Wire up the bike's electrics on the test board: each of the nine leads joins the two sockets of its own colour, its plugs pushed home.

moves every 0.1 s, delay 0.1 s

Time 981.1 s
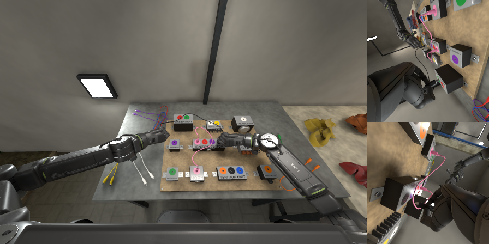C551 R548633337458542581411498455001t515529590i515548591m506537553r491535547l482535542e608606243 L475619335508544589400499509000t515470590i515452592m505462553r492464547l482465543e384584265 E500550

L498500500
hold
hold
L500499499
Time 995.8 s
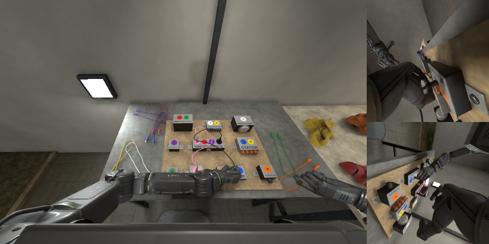C551 R608615284495550586400500494031t512509591i513570591m505536562r492534555l482532550e598588185 L557644300544545578412504547001t515470591i515451592m505462552r492464546l481465542e444618276 E500550

hold
Lt499496498i501505498m500500501l501501501
Lr500500501
Lt499498499i500502499
Lt500499500i499500500m500500499r500500499l500499500
Lt500501500i500499500r500500499
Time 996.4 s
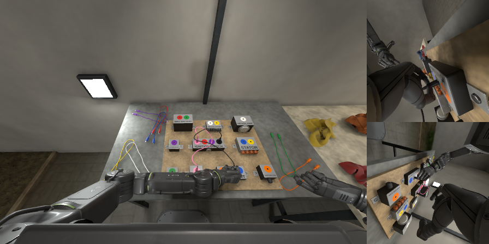C551 R608615284495550586400500494031t512509591i513570591m505536562r492534555l482532550e598588185 L557644300544545578412504547001t515471591i515451592m505462553r492464548l482465544e444618276 E500550

Lt500502500i500498500
Lt500503500i500498500
Lt500503500i500497500
Lt499508499i499492499m500501504r500500502l500502502
Lt498512499i498488499m500500505r500501503l500501503
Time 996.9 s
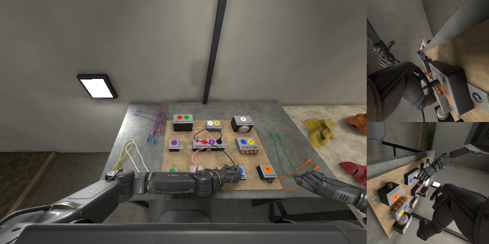C551 R608615284495550586400500494031t512509591i513570591m505536562r492534555l482532550e598588185 L557644300544545578412504547008t515475591i515446592m505463553r492464547l481465544e444618276 E500550

Lm500500505r500502506l501502504
L499499499t499506500m500500505l500500503
Lm500500505r500500503
Lr500500502l500500501
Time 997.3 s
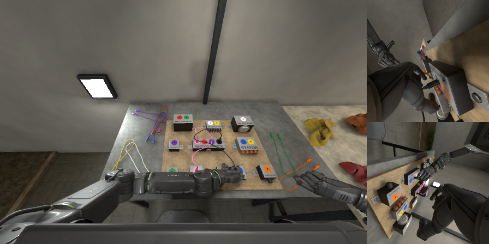C551 R608615284495550586400500494031t512509591i513570591m505536562r492534555l482532550e598588185 L557644300544545578412504547023t514485590i513436591m505463560r492466553l481466548e444618276 E500550

L498496497m500500502r500500502l501501502
L496490493l501501502
L494479490
L492468488r500500501
